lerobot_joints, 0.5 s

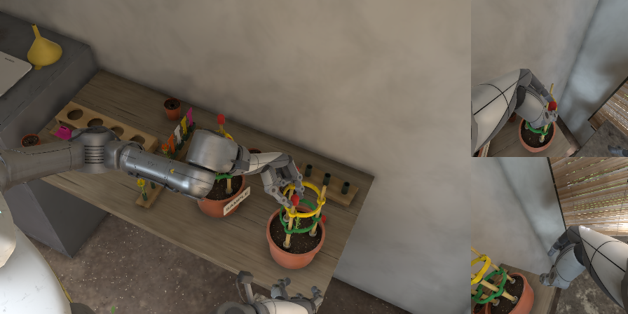R joints 3 53 -43 142 -21 -90 144, 508 -332 993, 72 33 -61, 39 -92 -3, 28, tips 14 20 134, 16 82 136, 7 47 80, -11 44 71. L joints 51 16 -52 109 22 -69 97, 627 -204 1076, -1 -69 -72, -100 2 0, 8, tips 16 -33 133, 19 -65 136, 7 -49 67, -12 -47 60. Torso joints 783. Base. Camera 92 -529 2041, 44 41 -80, 69 -73 0
{"right_j1.pos": 3.3, "right_j2.pos": 52.9, "right_j3.pos": -42.7, "right_j4.pos": 142.2, "right_j5.pos": -21.5, "right_j6.pos": -90.3, "right_j7.pos": 143.9, "right_grip.pos": 27, "right_thumb_x.pos": 13.6, "right_thumb_y.pos": 20.3, "right_thumb_z.pos": 134.1, "right_index_x.pos": 16.3, "right_index_y.pos": 81.6, "right_index_z.pos": 135.7, "right_middle_x.pos": 7.0, "right_middle_y.pos": 47.1, "right_middle_z.pos": 80.5, "right_ring_x.pos": -10.8, "right_ring_y.pos": 43.7, "right_ring_z.pos": 71.1, "left_j1.pos": 51.0, "left_j2.pos": 15.9, "left_j3.pos": -51.8, "left_j4.pos": 108.6, "left_j5.pos": 22.4, "left_j6.pos": -68.9, "left_j7.pos": 96.7, "left_grip.pos": 8, "left_thumb_x.pos": 15.7, "left_thumb_y.pos": -32.6, "left_thumb_z.pos": 133.3, "left_index_x.pos": 19.0, "left_index_y.pos": -65.4, "left_index_z.pos": 136.3, "left_middle_x.pos": 6.8, "left_middle_y.pos": -48.9, "left_middle_z.pos": 67.3, "left_ring_x.pos": -11.5, "left_ring_y.pos": -46.9, "left_ring_z.pos": 60.1, "t1.pos": 782.8, "forward.pos": 0.0, "left.pos": 0.0, "turn_left.pos": 0.0}

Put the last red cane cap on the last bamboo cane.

{"right_j1.pos": 7.8, "right_j2.pos": 55.3, "right_j3.pos": -41.5, "right_j4.pos": 133.7, "right_j5.pos": -14.4, "right_j6.pos": -77.1, "right_j7.pos": 141.9, "right_grip.pos": 27, "right_thumb_x.pos": 13.8, "right_thumb_y.pos": 20.0, "right_thumb_z.pos": 134.1, "right_index_x.pos": 16.3, "right_index_y.pos": 81.7, "right_index_z.pos": 135.7, "right_middle_x.pos": 6.9, "right_middle_y.pos": 46.6, "right_middle_z.pos": 80.1, "right_ring_x.pos": -10.8, "right_ring_y.pos": 44.0, "right_ring_z.pos": 70.7, "left_j1.pos": 52.8, "left_j2.pos": 17.3, "left_j3.pos": -48.9, "left_j4.pos": 111.2, "left_j5.pos": 25.4, "left_j6.pos": -72.3, "left_j7.pos": 96.6, "left_grip.pos": 16, "left_thumb_x.pos": 15.0, "left_thumb_y.pos": -27.4, "left_thumb_z.pos": 134.5, "left_index_x.pos": 16.3, "left_index_y.pos": -73.3, "left_index_z.pos": 135.0, "left_middle_x.pos": 6.8, "left_middle_y.pos": -47.7, "left_middle_z.pos": 78.2, "left_ring_x.pos": -10.5, "left_ring_y.pos": -44.2, "left_ring_z.pos": 69.4, "t1.pos": 783.3, "forward.pos": 0.1, "left.pos": 0.2, "turn_left.pos": 0.0}
